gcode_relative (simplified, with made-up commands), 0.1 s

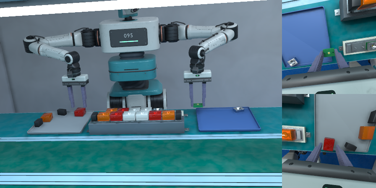R 298 -280 59, 0 0 -100, -13 -99 0, 56. L 375 341 67, 0 1 -100, -6 -100 -1, 45. Base. Camera 1877 176 659, -94 -7 -33, -5 100 -7

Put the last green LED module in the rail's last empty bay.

T2 G91 G1 X-2.5 Y-21.7 Z0.9 A0.0 B0.0 C0.0 S34.9
